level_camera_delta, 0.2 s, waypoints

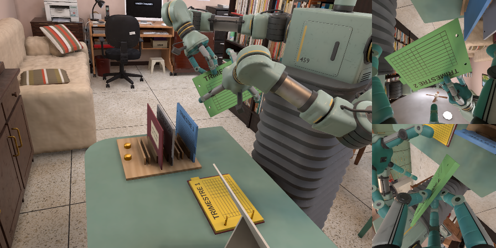R 109 259 903, 59 71 -37, -5 50 87, 2, tips 0 -14 146, 5 4 145, -5 5 144. L 156 275 832, -6 49 87, -83 46 -32, 142, tips 0 104 131, 90 -52 132, -90 -52 133. Base. Camera 567, 3 46 89, 100 -7 0

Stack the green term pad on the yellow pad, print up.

R500500500500500500518t500523486i474484477m524485480 L494518531503501508500i500500500m500500500 B500500500
